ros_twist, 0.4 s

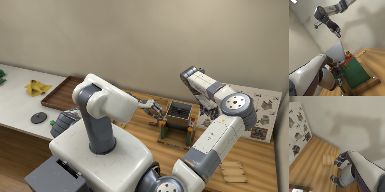R 586 -119 1026, 0 0 -100, 6 -100 0, 35, tips 15 22 125, 24 72 125, 6 72 126, -10 41 66, -21 39 60. L 592 171 846, 20 -68 -71, -21 68 -71, 22, tips 14 -27 124, 24 -64 126, 6 -65 125, -10 -40 66, -22 -39 60. Base. Camera -201 -365 1780, 61 49 -63, 60 -80 -3

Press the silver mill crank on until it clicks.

right_twist: {linear: {x: 0.000, y: 0.000, z: 0.000}, angular: {x: 0.00, y: 0.00, z: 0.00}}
right_gripper: {position: 0.035}
right_thumb: {thumb_x: 0.000, thumb_y: 0.000, thumb_z: 0.000}
right_index: {index_x: 0.000, index_y: 0.000, index_z: 0.000}
right_middle: {middle_x: 0.000, middle_y: 0.000, middle_z: 0.000}
right_ring: {ring_x: 0.000, ring_y: 0.000, ring_z: 0.000}
right_little: {little_x: 0.000, little_y: 0.000, little_z: 0.000}
left_twist: {linear: {x: 0.006, y: -0.024, z: 0.001}, angular: {x: 0.00, y: 0.00, z: 0.00}}
left_gripper: {position: 0.010}
left_thumb: {thumb_x: 0.002, thumb_y: -0.006, thumb_z: -0.001}
left_index: {index_x: 0.000, index_y: 0.000, index_z: 0.000}
left_middle: {middle_x: 0.000, middle_y: 0.000, middle_z: 0.000}
left_ring: {ring_x: 0.000, ring_y: 0.000, ring_z: 0.000}
left_little: {little_x: 0.000, little_y: 0.000, little_z: 0.000}
cmd_vel: {linear: {x: 0.000, y: 0.000}, angular: {z: 0.000}}
